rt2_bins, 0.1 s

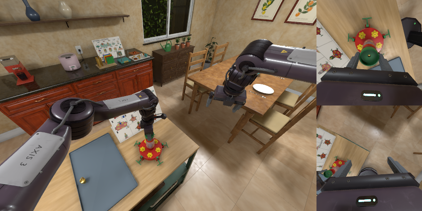R 549 -342 413, 27 -11 -96, -38 -92 -1, 110. L 573 16 188, 0 0 -100, -100 -1 0, 57. Base. Camera 142 -9 804, 75 -5 -66, -7 -100 0

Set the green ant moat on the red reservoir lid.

0 128 128 128 128 128 128 0 128 128 127 128 128 128 130 128 128 128
